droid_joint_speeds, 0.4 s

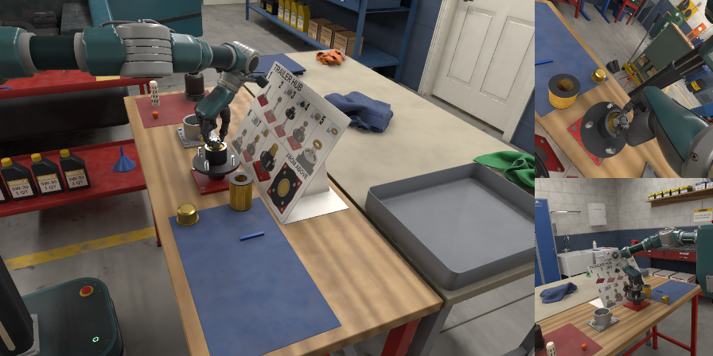R joints 92 22 -112 57 -65 109 19, 558 -171 127, -1 0 -100, -97 -24 1, 12, tips 14 28 124, 16 65 125, 7 45 62, -10 43 56, -22 42 51. Torso joints 711. Base. Camera 237 -1024 633, 41 72 -57, 88 -47 4

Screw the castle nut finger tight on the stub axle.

[-0.06, 0.40, 0.16, 0.09, 0.65, -0.59, 1.54, 1.00, 0.000, 0.000, 0.000, 0.000, 0.000, 0.000, 0.000, 0.000, 0.000, 0.000, 0.000, 0.000, 0.000, 0.000, 0.000, 0.000, 0.000, 0.000, 0.000]
